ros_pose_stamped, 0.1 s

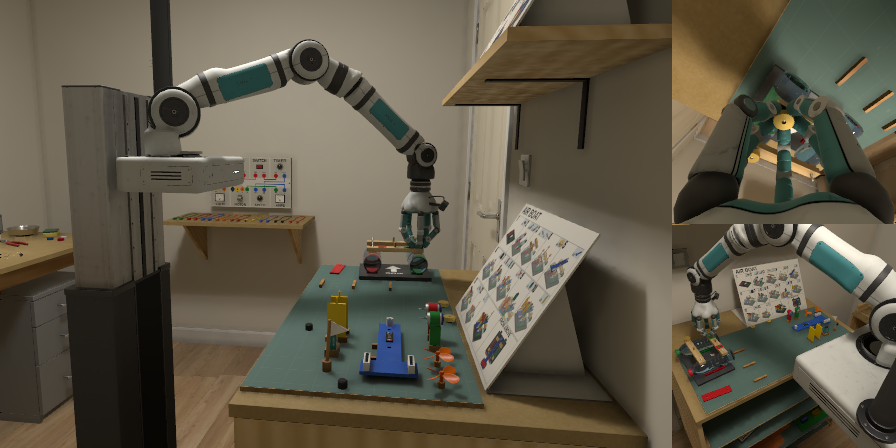R 670 256 980, 0 -1 -100, -96 27 0, 21, tips 0 -19 147, 18 -6 146, 11 15 147, -11 15 147, -18 -5 147. Base. Camera 600 -1149 1245, -12 98 -15, 99 12 1
pose: {position: {x: 0.6702, y: 0.2561, z: 0.9800}, orientation: {x: 0.604, y: -0.797, z: 0.002, w: 0.003}}
gripper: {position: 0.0213}
thumb: {thumb_x: 0.0000, thumb_y: -0.0192, thumb_z: 0.1467}
index: {index_x: 0.0180, index_y: -0.0059, index_z: 0.1465}
middle: {middle_x: 0.0111, middle_y: 0.0145, middle_z: 0.1469}
ring: {ring_x: -0.0108, ring_y: 0.0150, ring_z: 0.1469}
little: {little_x: -0.0178, little_y: -0.0055, little_z: 0.1466}
base: {forward: 0.0000, left: 0.0000, turn_left: 0.000}

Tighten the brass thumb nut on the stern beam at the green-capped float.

pose: {position: {x: 0.6703, y: 0.2560, z: 0.9800}, orientation: {x: 0.406, y: -0.914, z: 0.003, w: 0.001}}
gripper: {position: 0.0042}
thumb: {thumb_x: 0.0000, thumb_y: -0.0076, thumb_z: 0.1397}
index: {index_x: 0.0024, index_y: -0.0004, index_z: 0.1365}
middle: {middle_x: 0.0006, middle_y: 0.0010, middle_z: 0.1359}
ring: {ring_x: -0.0002, ring_y: 0.0004, ring_z: 0.1359}
little: {little_x: -0.0017, little_y: -0.0005, little_z: 0.1366}
base: {forward: -0.0001, left: -0.0001, turn_left: 0.000}
